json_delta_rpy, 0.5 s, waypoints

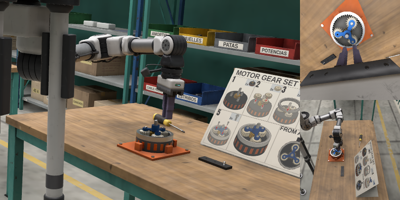R 459 -349 118, -1 0 -100, 71 71 -1, 18. Base. Camera -1023 -893 464, 91 37 -19, 39 -92 9

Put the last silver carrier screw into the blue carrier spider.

{"arm": {"position": {"x": -17.3, "y": -64.9, "z": 3.9}, "rotation": {"roll": 0.2, "pitch": -0.1, "yaw": 38.6}, "grip": 0.17}, "base": {"forward": -0.1, "left": 0.0, "turn_left": 0.0}}
